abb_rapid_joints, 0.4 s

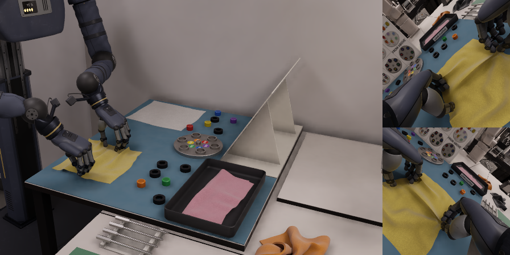R joints 27 47 -58 97 43 -39 19, 486 -179 22, -5 9 -99, 87 49 0, 0, tips 15 41 122, 21 54 124, 4 56 124, -13 52 121, -27 54 109. L joints 16 7 -55 94 -13 -80 61, 445 -9 14, -5 0 -100, -99 -9 5, 34, tips 15 -21 125, 21 -70 124, 4 -71 124, -13 -73 122, -28 -74 109. Torso joints 770. Base. Camera 1384 -927 670, -51 75 -41, 82 57 2
T_ROB_R: MoveAbsJ [26.9,47.0,-58.3,97.2,43.2,-39.1,18.9], vmax, fine, tool0;
T_ROB_R: g_MoveTo 0.0;
T_ROB_R: Set_thumb [15.1,40.6,122.4];
T_ROB_R: Set_index [20.9,54.1,124.5];
T_ROB_R: Set_middle [4.0,55.5,124.4];
T_ROB_R: Set_ring [-12.6,51.8,121.4];
T_ROB_R: Set_little [-27.0,54.0,109.1];
T_ROB_L: MoveAbsJ [15.5,7.0,-54.8,94.1,-13.2,-80.5,61.5], vmax, fine, tool0;
T_ROB_L: g_MoveTo 34.2;
T_ROB_L: Set_thumb [15.3,-21.5,124.5];
T_ROB_L: Set_index [20.5,-70.0,124.3];
T_ROB_L: Set_middle [4.2,-71.4,124.2];
T_ROB_L: Set_ring [-12.7,-72.6,121.9];
T_ROB_L: Set_little [-27.7,-74.0,109.5];
Set_torso [769.6];
Set_base [0.0,0.0,0.0];

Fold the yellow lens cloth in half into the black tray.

T_ROB_R: MoveAbsJ [27.0,47.0,-58.3,97.0,43.4,-39.0,18.7], vmax, fine, tool0;
T_ROB_R: Set_thumb [15.6,45.1,120.9];
T_ROB_R: Set_index [20.5,49.4,122.8];
T_ROB_R: Set_middle [4.0,54.8,123.8];
T_ROB_R: Set_ring [-12.6,51.7,121.4];
T_ROB_R: Set_little [-27.1,53.9,109.1];
T_ROB_L: MoveAbsJ [14.7,7.2,-55.2,94.4,-14.0,-80.4,62.0], vmax, fine, tool0;
T_ROB_L: g_MoveTo 40.8;
T_ROB_L: Set_thumb [15.4,-20.9,124.6];
T_ROB_L: Set_index [21.6,-77.2,126.5];
T_ROB_L: Set_middle [4.3,-76.6,126.3];
T_ROB_L: Set_ring [-12.7,-73.4,121.9];
T_ROB_L: Set_little [-27.7,-75.5,109.5];
